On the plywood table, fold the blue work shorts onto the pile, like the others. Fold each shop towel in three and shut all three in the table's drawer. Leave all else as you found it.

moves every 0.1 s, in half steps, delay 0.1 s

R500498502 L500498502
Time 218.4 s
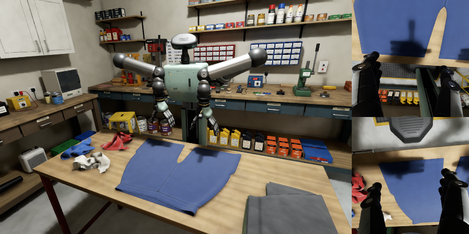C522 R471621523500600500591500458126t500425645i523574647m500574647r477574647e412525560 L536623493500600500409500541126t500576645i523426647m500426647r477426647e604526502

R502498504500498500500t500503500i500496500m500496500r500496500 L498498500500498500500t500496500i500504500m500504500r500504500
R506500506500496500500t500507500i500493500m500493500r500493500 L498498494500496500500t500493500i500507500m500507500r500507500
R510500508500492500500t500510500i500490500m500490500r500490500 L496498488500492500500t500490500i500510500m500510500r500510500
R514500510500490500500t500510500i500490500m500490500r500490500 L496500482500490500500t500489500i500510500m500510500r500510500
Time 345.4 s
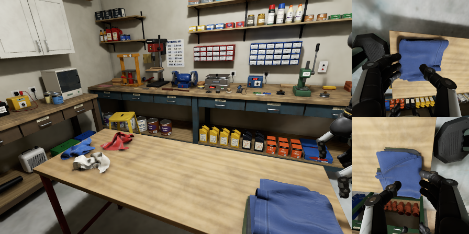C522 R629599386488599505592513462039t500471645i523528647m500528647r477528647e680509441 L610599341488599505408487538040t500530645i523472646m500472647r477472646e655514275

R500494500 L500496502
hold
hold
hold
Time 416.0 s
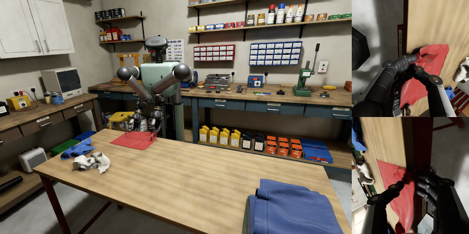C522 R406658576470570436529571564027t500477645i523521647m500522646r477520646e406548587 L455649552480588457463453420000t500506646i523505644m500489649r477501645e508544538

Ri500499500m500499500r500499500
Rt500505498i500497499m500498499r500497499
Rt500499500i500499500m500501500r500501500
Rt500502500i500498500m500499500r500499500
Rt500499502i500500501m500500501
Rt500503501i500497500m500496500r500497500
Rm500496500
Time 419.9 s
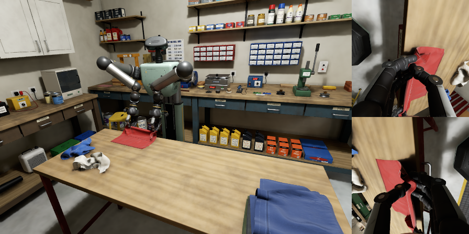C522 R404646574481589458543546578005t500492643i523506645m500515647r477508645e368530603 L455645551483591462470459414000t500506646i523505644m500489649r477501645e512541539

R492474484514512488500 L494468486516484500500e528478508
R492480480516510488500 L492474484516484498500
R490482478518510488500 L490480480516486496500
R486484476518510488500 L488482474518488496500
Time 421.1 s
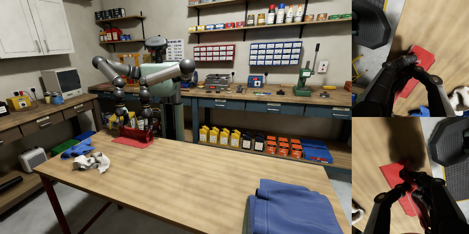C522 R397638557499600497565503576005t500492643i523506645m500515647r477508645e357529611 L447636534499600497493497400000t500506646i523505644m500489649r477500645e517537540

R486510470514504492500 L485512468514496492500
R486510470514504494500 L483514468514498492500
R486512474514504494500 L484514470514498494500
R488512474514502494500 L486516472512498494500
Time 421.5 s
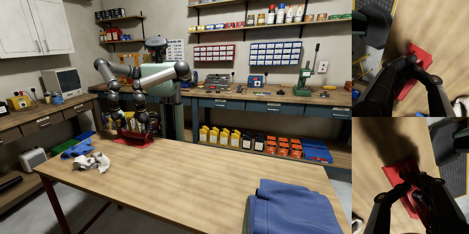C522 R394641550504600509567491574005t500492643i523506645m500515647r477508645e361533606 L444638527504599509495509401000t500505646i523505644m500489649r477500645e508540539

R488516478512502496500 L488518474510498494500
R490518478510500496500 L488522476510500496500
R490520480508500496500e526544472 L488524476510500496500
R490522482508500496500 L490526478510500496500
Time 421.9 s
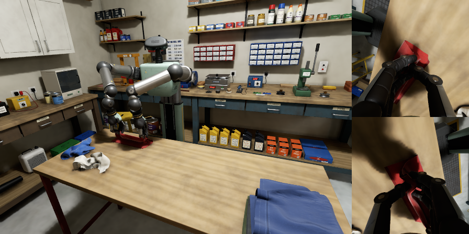C522 R391644545508598517567482572005t500492643i523506645m500515647r477508645e367538600 L441643520508598518497518402000t500505646i523505644m500489649r477500645e498544540

R492524486508500496500 L490524480508500496500
R494518488508500498500 L492522484506500496500
R496512492506500498500 L496516488504500498500
R498506494 L498510494504500498500
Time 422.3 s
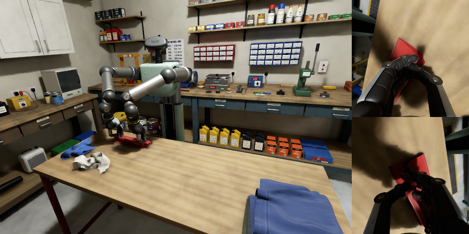C522 R389649541511597524566475570005t500492643i523506645m500515647r477508645e373546595 L439648516511596524497524403000t500505646i523505644m500489649r477500645e487549542

R498502498
R500500502500500500500 L500500502
hold
hold
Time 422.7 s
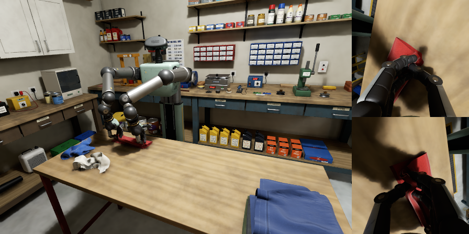C522 R389650541512596524566474570005t500492643i523506645m500515647r477508645e375547593 L438649515512596525497526403000t500505646i523505644m500489649r477500645e483552543

hold
hold
L502498504
R500498504 L504498504
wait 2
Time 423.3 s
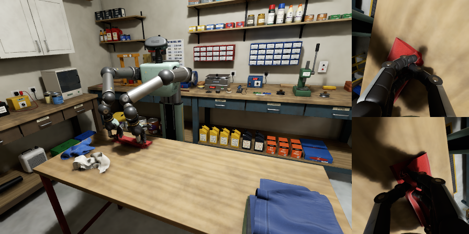C522 R389650541512596524566474570005t500492643i523506645m500515647r477508645e375547593 L439649515512596525497526403000t500505646i523505644m500489649r477500645e483552543

L502498504
hold
R500502502502500500500 L502500502
R498506500 L500506500502500500500
R498510500504500498500 L498510500
R496510498504500498500 L498512500502500498500
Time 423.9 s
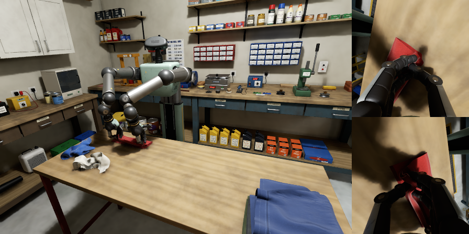C522 R389650540512596525566474570005t500492643i523506645m500515647r477508645e377548593 L439650515512596526497526404000t500505646i523505644m500489649r477500645e482552543

R498510498504500500500 L498512500504500498500
R498510498504500500500 L500512498
R498506498t500504499m500493498r500499500 L500506498502500500500t500491495i500498501m500511496r500499500
R498498496t500499500i500503500m500496498r500502500 L500500498t500499497i500491502m500505497r500494501
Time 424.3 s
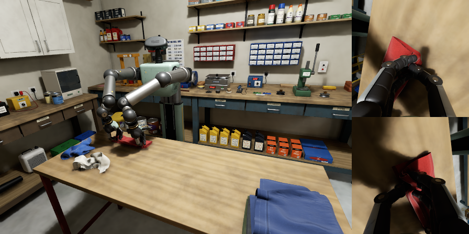C522 R388653539513595528566471569005t500492643i523506645m500515647r477508645e381552590 L438652514512595528498528404000t500505646i523505644m500489649r477500645e477556545

R496494496t500494501i500507501m500499499r500505501 L500498496t500500498m500506497r500495501
R494494496t500489502i500512501m500503499r500510501 L500496496t500505500i500488502m500501498r500492502e482498510
R494494496t500493502i500506501m500501500r500505501 L500494494t500503500i500494501m500504498r500495501e482496508
R494494496t500492501i500506501m500504500r500506501 L500492496t500506500i500493501m500501499r500492501e480506510
